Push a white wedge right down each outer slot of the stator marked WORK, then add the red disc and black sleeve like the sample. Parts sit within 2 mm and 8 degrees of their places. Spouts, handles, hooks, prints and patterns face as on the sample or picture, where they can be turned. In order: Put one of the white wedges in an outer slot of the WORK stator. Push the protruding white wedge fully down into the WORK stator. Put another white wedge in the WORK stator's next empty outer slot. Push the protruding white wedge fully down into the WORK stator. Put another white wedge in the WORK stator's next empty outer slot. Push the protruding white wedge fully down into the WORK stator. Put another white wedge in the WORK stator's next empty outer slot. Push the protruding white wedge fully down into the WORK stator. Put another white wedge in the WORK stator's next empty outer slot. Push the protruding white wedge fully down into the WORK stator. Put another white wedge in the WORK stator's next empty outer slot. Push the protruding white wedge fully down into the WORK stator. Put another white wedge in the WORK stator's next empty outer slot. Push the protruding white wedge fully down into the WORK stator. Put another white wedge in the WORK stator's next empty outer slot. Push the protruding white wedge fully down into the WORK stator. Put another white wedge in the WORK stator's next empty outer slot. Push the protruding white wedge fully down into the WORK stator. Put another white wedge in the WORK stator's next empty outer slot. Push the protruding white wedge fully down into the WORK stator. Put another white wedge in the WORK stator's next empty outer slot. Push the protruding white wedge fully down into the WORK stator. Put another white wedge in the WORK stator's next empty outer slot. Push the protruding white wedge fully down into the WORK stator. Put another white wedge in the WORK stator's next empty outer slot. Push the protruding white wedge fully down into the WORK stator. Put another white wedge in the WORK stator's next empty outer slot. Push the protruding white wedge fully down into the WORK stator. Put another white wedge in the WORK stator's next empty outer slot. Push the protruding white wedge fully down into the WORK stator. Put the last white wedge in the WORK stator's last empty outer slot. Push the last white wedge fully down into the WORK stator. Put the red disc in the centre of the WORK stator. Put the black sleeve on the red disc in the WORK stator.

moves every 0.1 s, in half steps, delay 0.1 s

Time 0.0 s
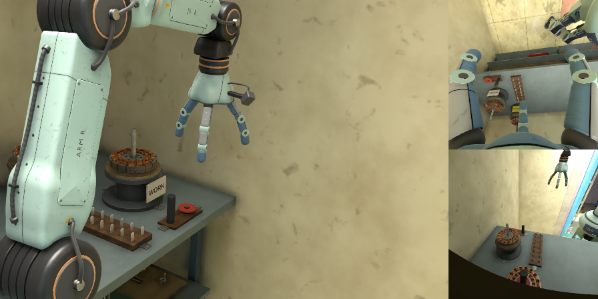C521 R500607533500600500407500463142t500418647i571541647m429541647e453534461

hold
B500499501
B500498503
B500495506
B500492508
B500490511
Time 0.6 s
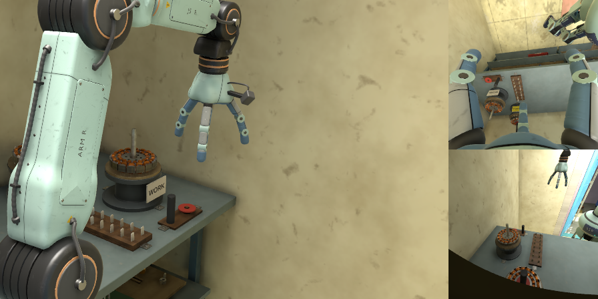C521 R499606534500600500408500462142t500418647i571541647m429541647e455534461

B499488514
B499485517
B500482520
B500480522
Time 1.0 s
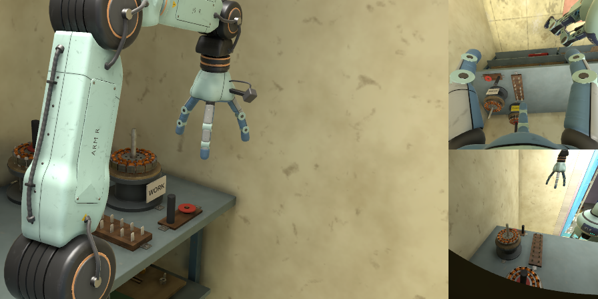C521 R500606538501600500409501458142t500418647i571541647m429541647e459534464

B500479524
B499477527
B499474530
B500472532
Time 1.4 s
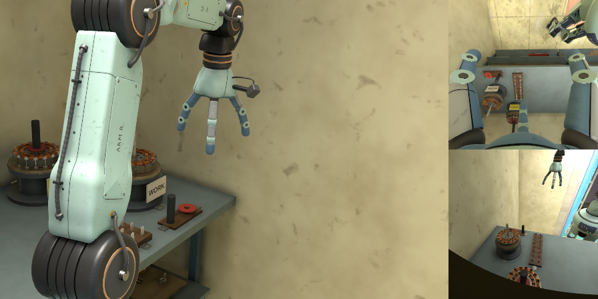C521 R501606545501600500412500452142t500418647i571541647m429541647e464534468

B500470533
B500469535
B500468537
B500466539
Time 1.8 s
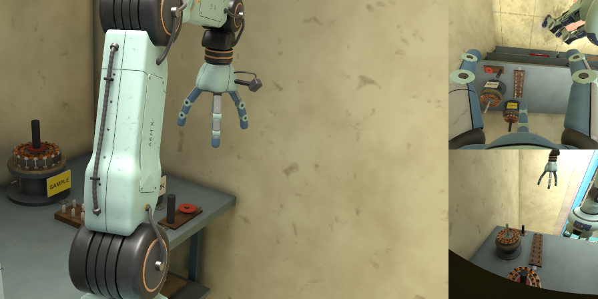C521 R502607555500600500418500443142t500418647i571541647m429541647e473534474

B500465540
B500464541
B500463542
B500462544
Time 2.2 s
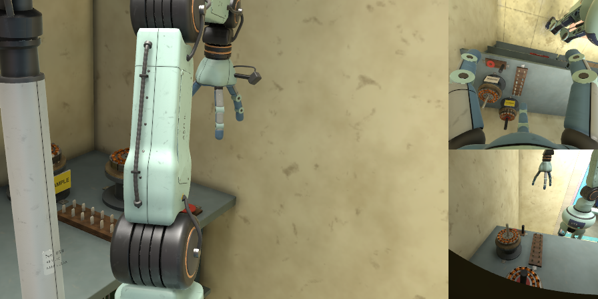C521 R501607568500600500425500434142t500418647i571541647m429541647e482534484

B500461545
B500461544
B500460545
B500461545
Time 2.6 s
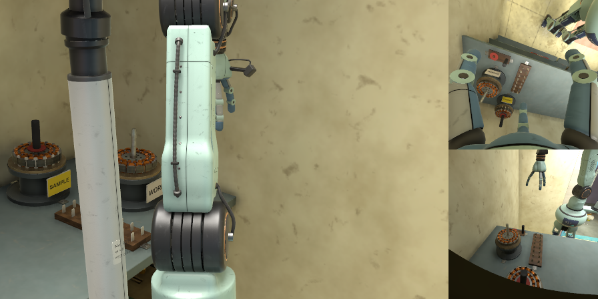C521 R498607583500600500436500423142t500418647i571541647m429541647e493534498

B500461545
B500460545
B500460545
B500461545
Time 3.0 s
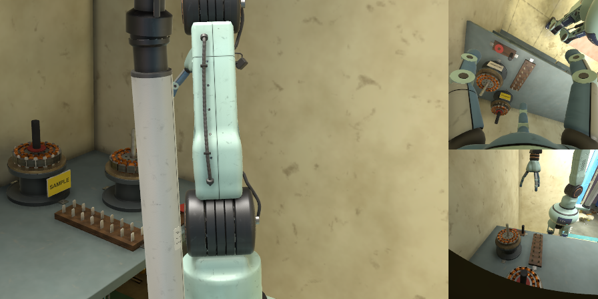C521 R493606596500600500448501415142t500418647i571541647m429541647e499534512

B500461544
B500462543
B500463542
B500464541
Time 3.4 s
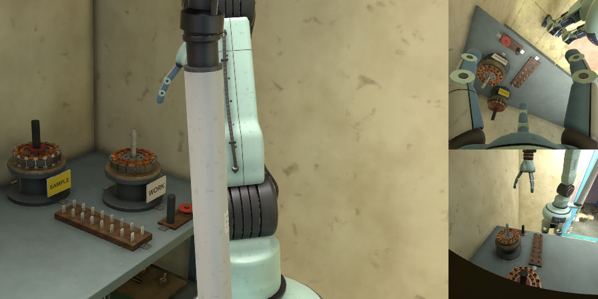C521 R486606608500600500459500409142t500418647i571541647m429541647e504534525

B500465540
B500466539
B499469536
B499470534
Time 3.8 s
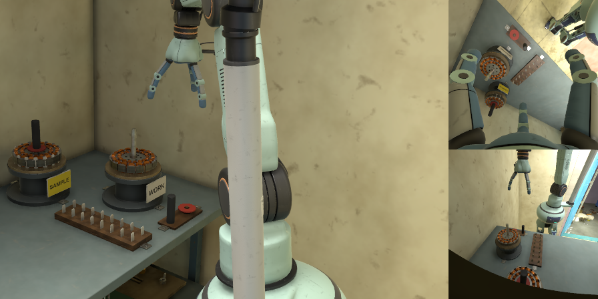C521 R479607618500600500471500404142t500418647i571541647m429541647e507534537

B500471533
B500473531
B500475529
B500477526
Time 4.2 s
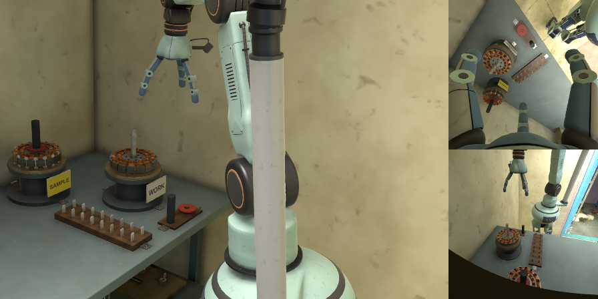C521 R473607624500600500479500402142t500418647i571541647m429541647e508534545

B499479524
B499481522
B500483519
B500485517
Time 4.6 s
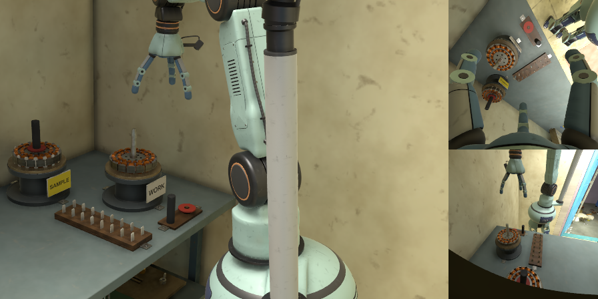C521 R468607629500600500487500401142t500418647i571541647m429541647e508534553

B500488514
B500490511
B499492508
B499495505
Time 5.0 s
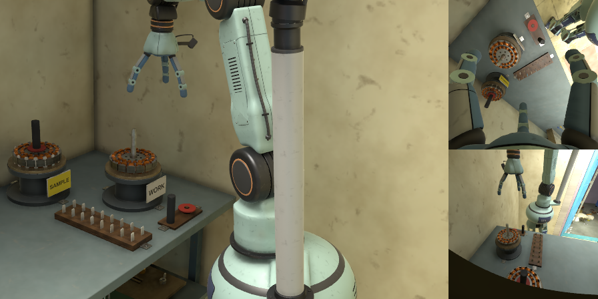C521 R464607632500600500491500400142t500418647i571541647m429541647e508534558

hold
hold
R486512493500514500500t500502500i498499500m502499500
R474524492500528500500t500512500i490494500m510494500
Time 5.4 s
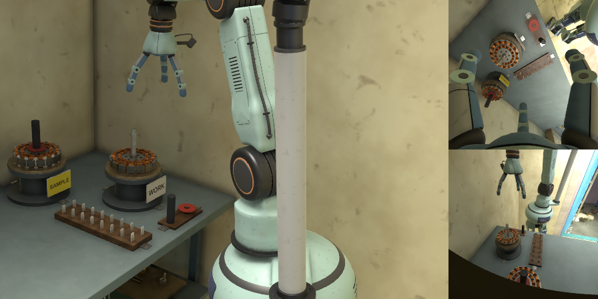C521 R464607633500600500491500400142t500418647i571541647m429541647e508534559

R465530492500536500500
R463530491500538500500t500511500i491495500m509495500
R464532490500538500500t500507499i491495499m509495499
R464532490500538500500t500506500i491495500m509495500
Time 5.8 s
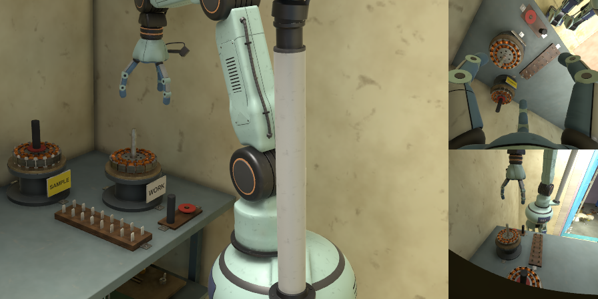C521 R456613631500600500464500407122t500431647i560535647m440534647e504535561

R464532490500538500500t500505500i491495500m509495500
R463532491500538500500t500506500i490494500m510494500
R464530488501538502500t500507500i490494500m510494500
R464532488501538502500t500508500i490494500m510494500
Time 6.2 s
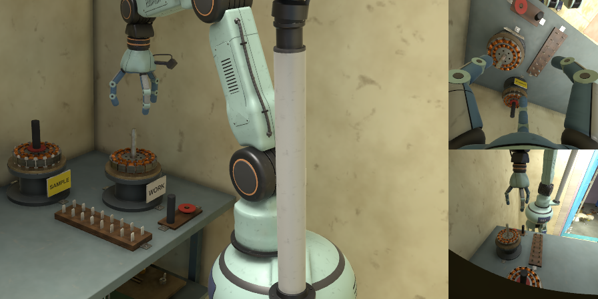C521 R449619629501600500442501418104t500437647i550529647m450529647e501537563

R464530488500538500500t500508500i490494500m510494500
R464530490500538500500t500508500i490494500m510494500
R464532490498538501500t500508500i490494500m510494500
R465530492498536501500t500508500i489494500m511494500
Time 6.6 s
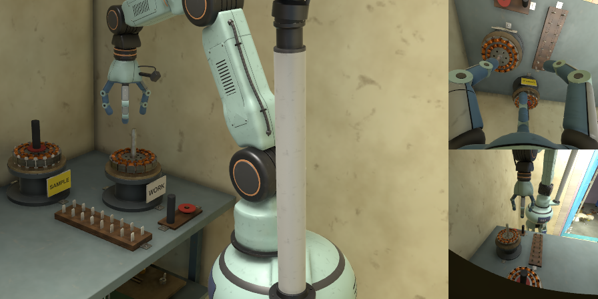C521 R440627626501600500419501442076t500448647i537521647m463521647e495540566

R464532490500538500500t500511500i489494500m511494500
R464532490501538502500t500512500i489494500m511494500
R464532488501538502500t500512500i489494500m511494500
R464530490500538500500t500512500i489494500m511494500
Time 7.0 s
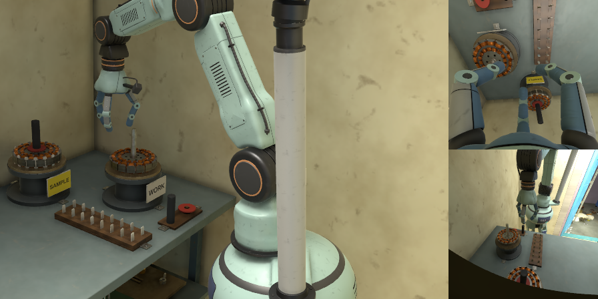C521 R433633624500600500407500464053t500459647i527515647m473515647e491543567

R464532490500538500500t500513500i495497500m505497500
R464532490500538500500t500513500i495497500m505497500
R464534490500538500500t500513500
R468534493501538502500t500507497i488493495m512493495
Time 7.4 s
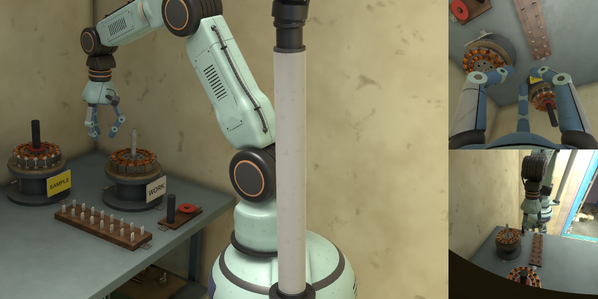C521 R424641622501600500400501496027t500476647i517510647m483510647e484548570

R468536493501538502500t500504500i498499500m502499500
R470536492500538500500t500502500
R471538494500538500500i504502502m496502502
R471540496500538500500
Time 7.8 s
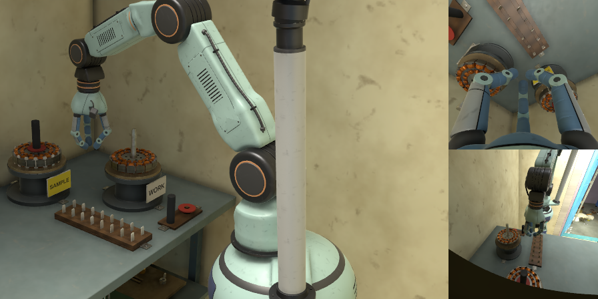C521 R418649620501600500403501525017t500482646i513508647m486508647e479552572

R474542497501538502500
R477542498501538502500
R479544499500538500500
R482546499500538500500
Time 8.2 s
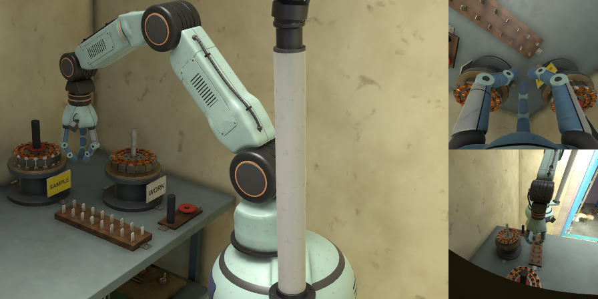C521 R413657620500600500412500548018t500483646i515508647m485508647e475556573

R486546502500538500500
R489546505501538502500
R494548507501538502500
R497546508500536500500
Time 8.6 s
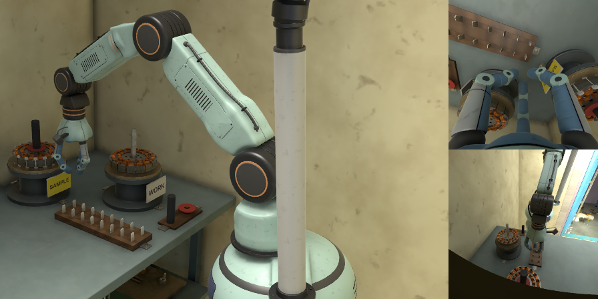C521 R409668620500600500433500574018t500483646i515509647m485508647e469564576

R502542508500532500500
R503534507500528500500
R503520505500518500500
R501506502
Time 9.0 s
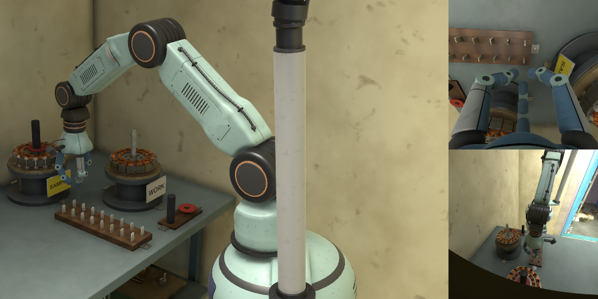C521 R409676622500600500450500587018t500483646i515509647m485508647e467567578

hold
hold
R499518498
R498538496
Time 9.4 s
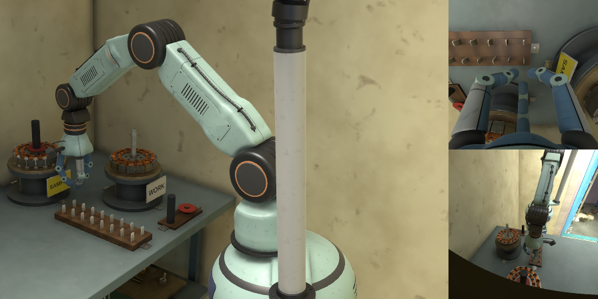C521 R409677622500600500453500588018t500483646i515508647m485508647e467567579

R497552495500498500500
R496552495
R498546496
R499530498
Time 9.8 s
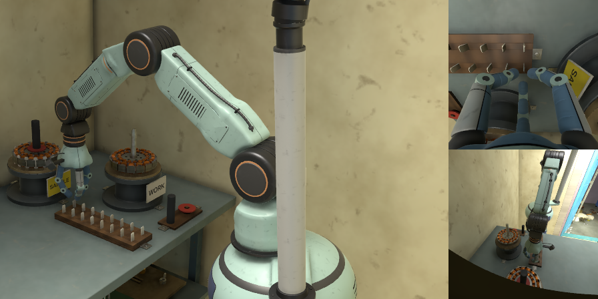C521 R409687621501600500452500588018t500483646i515509647m485508647e464572580

R500514500
hold
hold
hold
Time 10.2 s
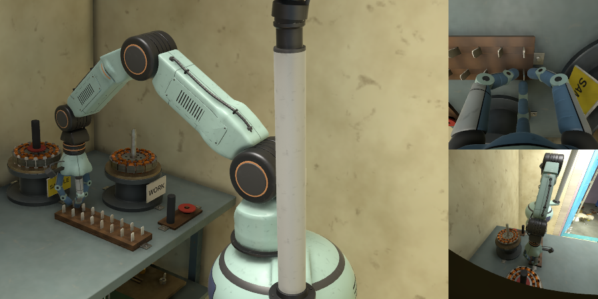C521 R408691621500600500452500588018t500483646i515509647m485508647e463575581

Rt500505501i494496498m505497500
hold
Rt500506500i494496498
Rt500508498i494497498
Ri494497498
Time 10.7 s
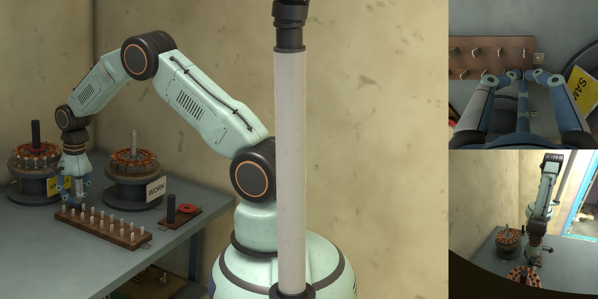C521 R408691621500600500452500588006t500489647i509505645m490506647e463575581

Ri494497498
Rt500505499i494496498
Rt500507498i494495497
Rt500509497i494494497
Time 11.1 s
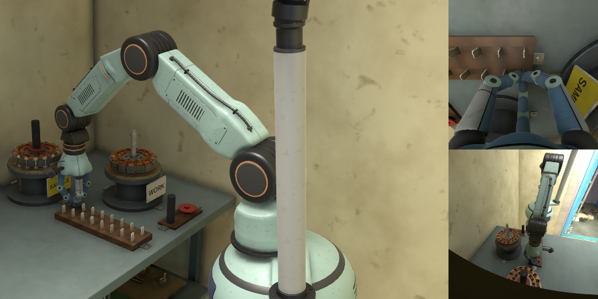C521 R409691621500600500452500588002t500492647i506505645m490506647e463575581

Rt500509496i493492495
Rt500509495
Rt500508494i494490494
R500498500
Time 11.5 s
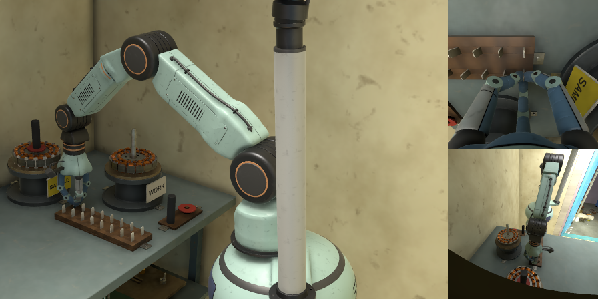C521 R409691621500600500452500588001t500494646i506505645m490506647e463575581

R500482500501498502500
R500464500501494502500
R500450500500484500500
R501446502499472498500
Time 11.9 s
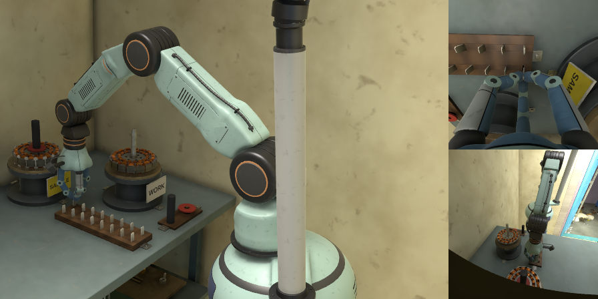C521 R409686621499600500449499586001t500493646i506505645m490506647e464572580

R504444505500466500500
R510448507500464500500
R513448509500464500500
R517452512500466500500
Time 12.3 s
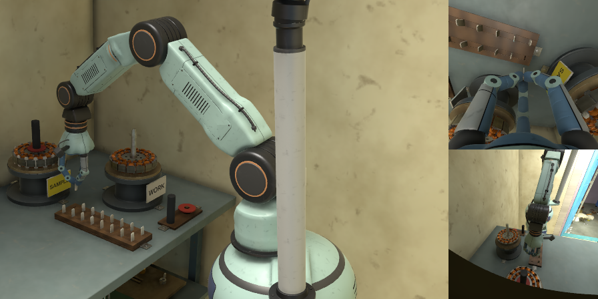C521 R410672622499600500426499567001t500493646i506505645m490506647e469564578

R521454517499466498500
R524456520499464498500
R528460522500464500500
R530460521500464500500
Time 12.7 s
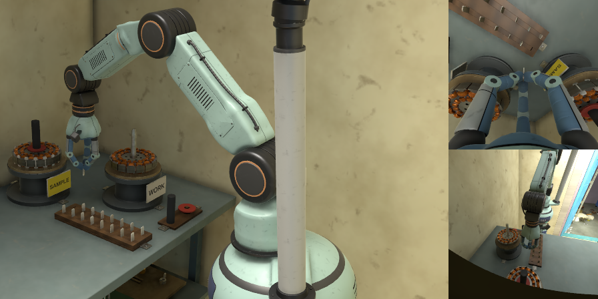C521 R416663626500600500411500545001t500493646i506505645m490506647e474559578

R533462524502466499500
R536466525502466499500
R537472527500464500500
R538476529499464498500
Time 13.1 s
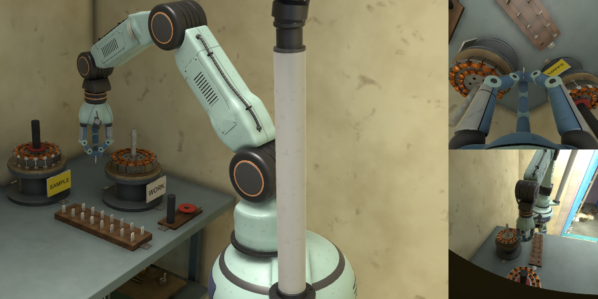C521 R423655632499600501402499520001t500493646i506505645m490506647e480555578

R541482532499466498500
R541488532500466500500
R537494527500470500500
R528498522500476500500
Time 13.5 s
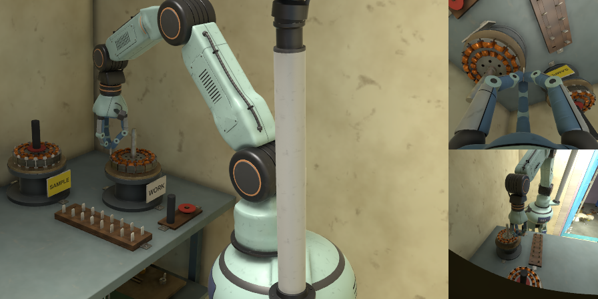C521 R431653638500600500400500497001t500493646i506505645m490506647e483553579

R515500513502486499500
hold
hold
hold
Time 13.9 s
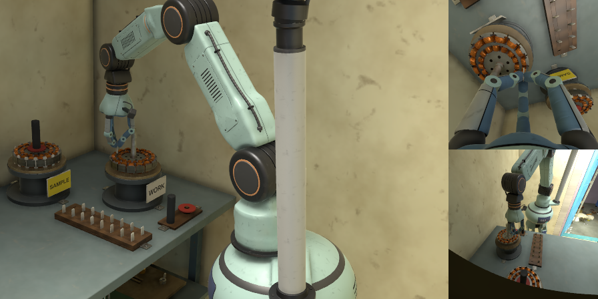C521 R434652640500600501401500489001t500493646i506505645m490506647e485553580

R497504499
R493508499503500501500
R491514500
R491518500505502502500
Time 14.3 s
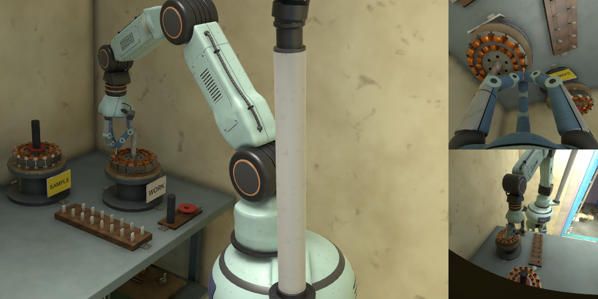C521 R433654640500600502401500489001t500493646i506505645m490506647e484553580

R491516500
R495512498
R497512499
R503512501
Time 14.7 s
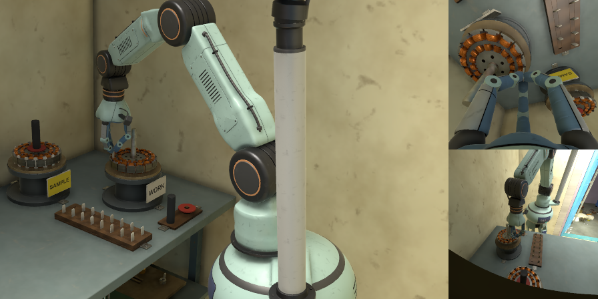C521 R432657640499600504401499489001t500493646i506505645m490506647e483554580

R503510501
R500510500
R497514499
R497516499
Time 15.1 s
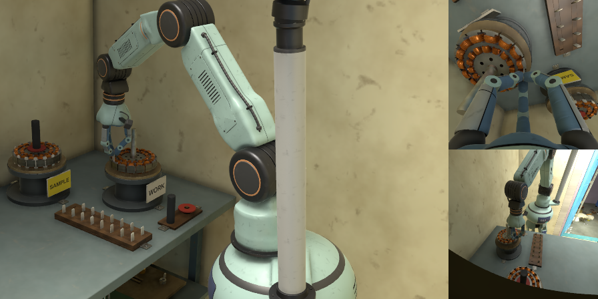C521 R432660640499600504401499489001t500493646i506505645m490506647e482555581

R499518498
R499520498t500501501i496496498
R499514498i494494497
R500506500t500502501i495493497
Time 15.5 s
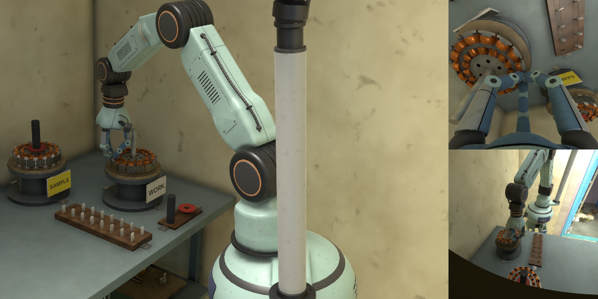C521 R432661640499600504401499489001t500493646i506505645m490506647e482555581

Ri495491496
R500506500i495490495
Ri495489495
hold
Rt500502499i497498498
R500506500502502499500t500501500i499500500
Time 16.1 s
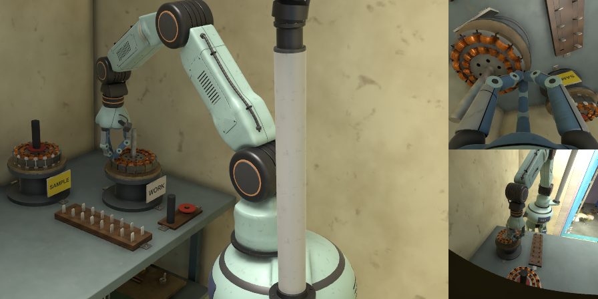C521 R431661640499600504401499489002t500492647i506504645m490506647e482555581

R500504500503506501500t500499500i501501500m499501500
R499494498505518502500t500496500i503501500m497502500
R501486497511530504500t500494500i504502500m495503500
R501480493513534505500t500489499i509504500m495503500
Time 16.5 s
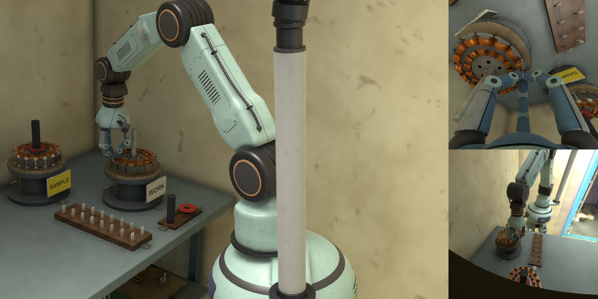C521 R431660640499600508400499499006t500490648i508506645m489507647e482554580

R501478488511534506500t500492499i506503501
R500482487511534506500t500496499
R501488484511536504500i502500501
R501494482512536503500
